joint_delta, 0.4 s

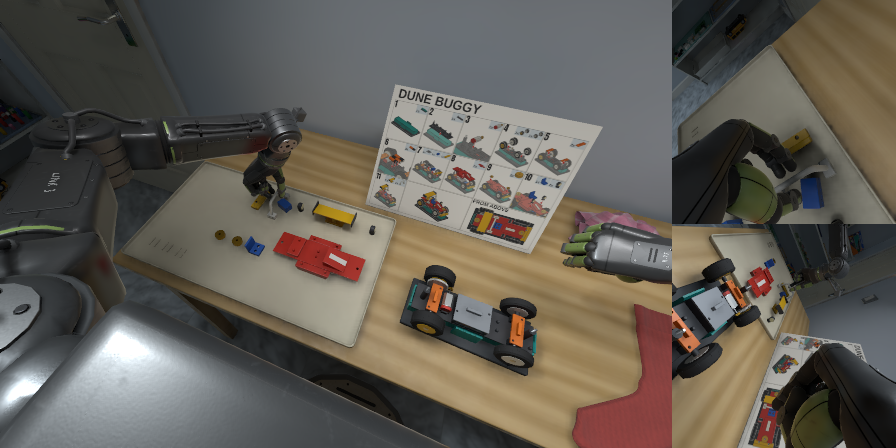R joints 40 68 -45 99 114 -55 -90, 475 -269 160, 43 17 -89, -7 99 16, 0, tips 21 44 80, 17 48 124, 6 43 75, -10 40 66, -22 39 60. L joints 71 52 -90 88 60 -92 132, 489 360 61, 0 -21 -98, 4 -98 21, 18, tips 15 -30 125, 24 -63 126, 7 -64 126, -10 -40 66, -22 -39 59. Torso joints 445. Base. Head 22 55. Camera 90 27 624, 53 22 -82, 38 -93 0

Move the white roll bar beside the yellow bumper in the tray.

Rt500500500i500500500m500500500r500500500l500500500 L498500500500499502501489t500493500i500506500m500506500r500500500l500500500 B500500500
